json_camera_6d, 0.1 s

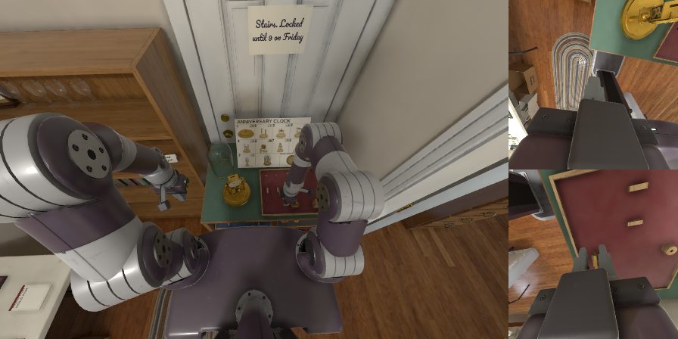R 163 161 870, 0 54 84, -4 -84 54, 23. L -265 99 623, 1 53 85, 100 -4 1, 0. Base. Camera 901, -1 -54 -84
{"right": {"position": [0.163, 0.161, 0.870], "rotation": [-0.999, 0.037, -0.023, -0.043, -0.842, 0.538], "gripper": 0.023}, "left": {"position": [-0.265, 0.099, 0.623], "rotation": [-0.034, -0.847, 0.531, 0.999, -0.036, 0.006], "gripper": 0.000}, "base": [0.000, 0.000, 0.000]}

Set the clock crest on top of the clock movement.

{"right": {"position": [0.194, 0.163, 0.872], "rotation": [-0.999, 0.035, -0.014, -0.037, -0.845, 0.534], "gripper": 0.020}, "left": {"position": [-0.264, 0.099, 0.622], "rotation": [-0.034, -0.847, 0.531, 0.999, -0.036, 0.007], "gripper": 0.000}, "base": [0.000, 0.000, 0.000]}
